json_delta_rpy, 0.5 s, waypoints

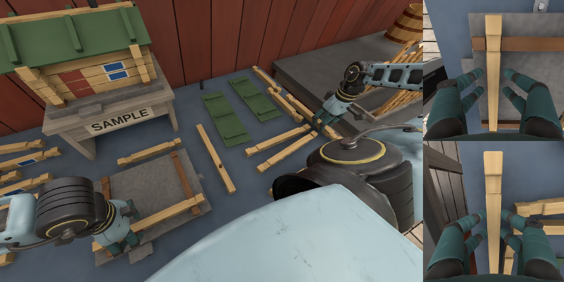R 220 -660 837, 0 1 -100, 16 99 1, 15, tips 19 -15 130, 19 16 131, -19 16 131, -19 -15 130. L 285 90 860, -1 -2 -100, 98 -18 -1, 33, tips 19 25 130, 19 -25 131, -19 -25 131, -19 25 131. Base. Camera 112 -44 1338, 48 -33 -81, -57 -82 0

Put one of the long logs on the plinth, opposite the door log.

{"right": {"position": {"x": 32.7, "y": 99.1, "z": 40.0}, "rotation": {"roll": -0.1, "pitch": 0.1, "yaw": 13.9}, "grip": 0.01, "thumb": {"thumb_x": 0.0, "thumb_y": 23.0, "thumb_z": -12.0}, "index": {"index_x": 0.0, "index_y": -37.9, "index_z": -24.9}, "middle": {"middle_x": 0.0, "middle_y": -37.9, "middle_z": -24.9}, "ring": {"ring_x": 0.0, "ring_y": 36.0, "ring_z": -23.0}}, "left": {"position": {"x": 32.7, "y": 99.1, "z": 30.0}, "rotation": {"roll": 0.3, "pitch": -0.2, "yaw": 0.5}, "grip": 0.31, "thumb": {"thumb_x": 0.0, "thumb_y": 0.2, "thumb_z": 0.1}, "index": {"index_x": 0.0, "index_y": -0.3, "index_z": -0.8}, "middle": {"middle_x": 0.0, "middle_y": 0.1, "middle_z": 0.2}, "ring": {"ring_x": 0.0, "ring_y": 0.4, "ring_z": -0.8}}}
